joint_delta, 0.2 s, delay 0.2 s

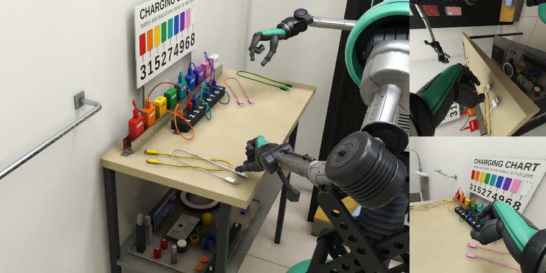R joints -3 62 2 96 126 -54 -46, 457 -304 163, 7 62 -78, 79 45 42, 14, tips 15 26 124, 15 67 125, 6 44 74, -10 41 66, -21 39 60. L joints -8 74 -39 128 65 -5 -89, 337 143 37, 77 -16 -62, 21 98 -1, 12, tips 15 -27 124, 16 -66 126, 6 -44 74, -10 -40 66, -21 -39 59. Torso joints 308. Base. Camera 17 1188 744, 33 -80 -50, -91 -40 4

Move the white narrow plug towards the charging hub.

Rt500500500i500500500m500500500l501500499 L519468460462488519483501t500500500i500500500m500500500r500500499l500500500 B500500500
